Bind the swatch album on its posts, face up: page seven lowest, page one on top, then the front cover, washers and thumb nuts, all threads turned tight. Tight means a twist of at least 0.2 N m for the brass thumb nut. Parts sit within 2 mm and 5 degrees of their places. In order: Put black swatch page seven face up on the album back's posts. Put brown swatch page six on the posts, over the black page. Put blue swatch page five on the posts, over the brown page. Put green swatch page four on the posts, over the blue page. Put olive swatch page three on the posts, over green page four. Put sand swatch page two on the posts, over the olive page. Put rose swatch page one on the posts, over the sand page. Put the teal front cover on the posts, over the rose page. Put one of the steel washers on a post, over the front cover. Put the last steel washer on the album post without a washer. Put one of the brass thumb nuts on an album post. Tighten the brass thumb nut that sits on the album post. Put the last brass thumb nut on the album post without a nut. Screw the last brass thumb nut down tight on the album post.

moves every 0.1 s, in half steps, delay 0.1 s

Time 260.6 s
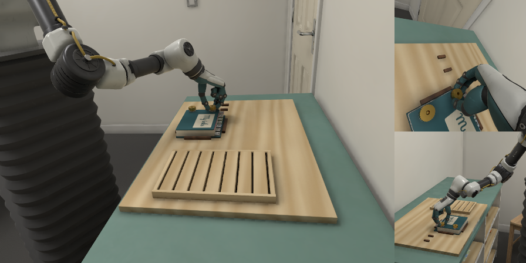C526 R503586478500600501593500536018t515529624i524562626m506562625r490542556l478542551e425534410

R500498500497620500500
R499498501497618500500
R499498501497614500500
R497496500497592500500
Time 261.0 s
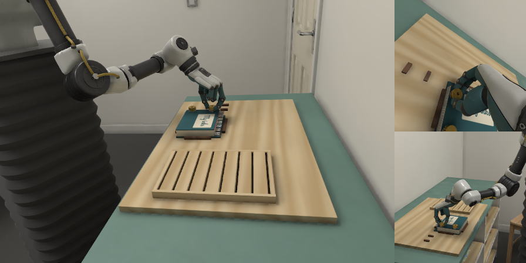C526 R503586478500600501585500447018t516529624i524562625m506561624r490543556l478542551e421545441

R497496500497566500500
R497496500497534500500
hold
Rt501512497i499494498m500497499
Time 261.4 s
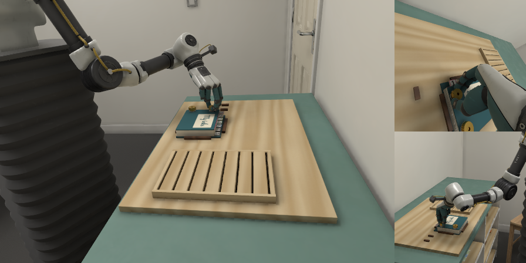C526 R503586478500600500558500418018t516529624i524562625m506561624r490543556l478542551e424544450

Rt501511497m500498499
Rt500507498i499496499
R499496501500498500500t500502500i500499500m500499500
R499496501500492500500t500499500i500501500m500501500
R499496501501470499500t500497500i500503500m500503500
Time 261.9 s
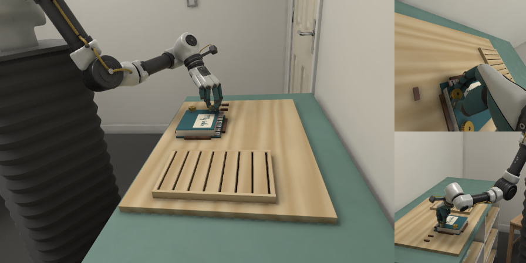C526 R503586478500600500558500418019t516528624i524563625m506561625r490543556l478542551e424544450

R499498501501444499500t500495500i500506500m500507500r500499501l500500501
R497498500500414500500i500506500m500507500r500498504l500498504
R497496500500394500500t499499500l500499503
R500496500500384500500r500499506l501498505
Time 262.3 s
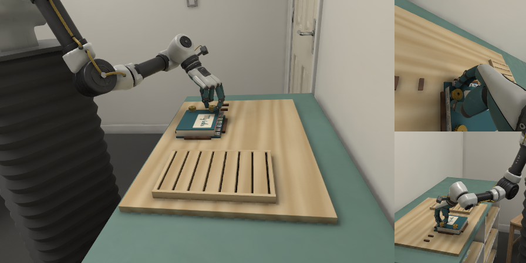C526 R503586478500600500589500454031t516523625i524569626m506569625r490541558l478540553e419545434

R499496501500384500500l501500503
R498496504500384500500m500500501r500500504l500500503
R498496504503386500500r500500502l500500502
R498496504503398500500r500500502
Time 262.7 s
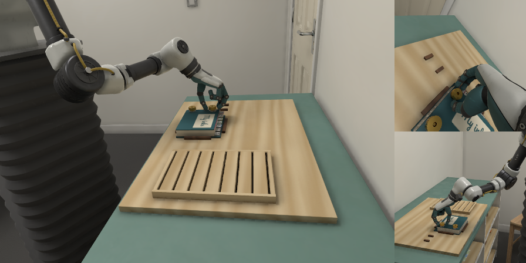C526 R503586478500600499597500525031t515524624i524570626m506570625r490541563l478540557e423537414

R499496501501410501500l501500501
R499496501500418500500r500499501l501500501
R500496503501424501500r500499501
R500498503501428501500l500499501
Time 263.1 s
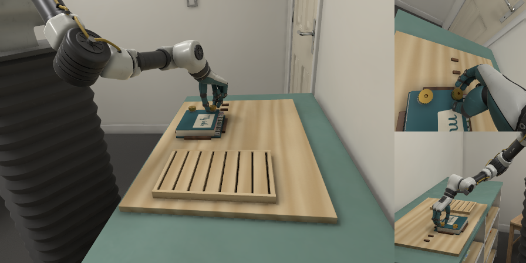C526 R503586478501600499554500584031t515524624i524570626m506570626r490540565l479540559e437520401

R501496501501428501500
R500496500500428500500
R499496501500426500500
R497494503500422500500t500505500i500494500m500494500
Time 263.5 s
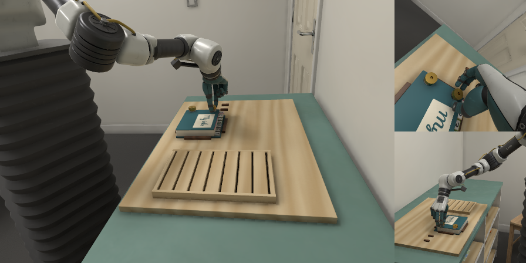C526 R503586478500600500512500599031t515524624i524570626m506570626r490540566l479539560e444517403

R497496503500412500500
R499496501500402500500t500505500i500494500m500494500
R497496503500408503500t500505500i500494500m500494500
R497496503499428501500t500499500i500494500m500499500
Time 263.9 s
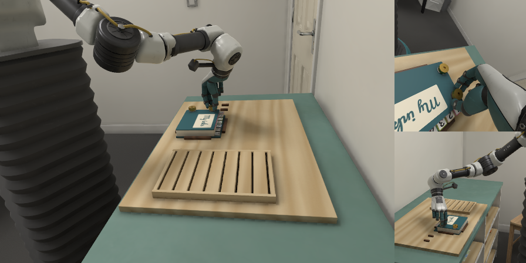C526 R503586478501600500452500588021t515528625i524564626m506564626r490540566l479539560e450522419

R496496501499456501500t500504499i499498499m500498499
Rt500510497i499497498m500497498r500501498l500501498
R497498497499516499500t500513497i499496498m500495498r500500497l501500497
R499498499499544499500t500510498i499496499m500497499r500500497l501501497
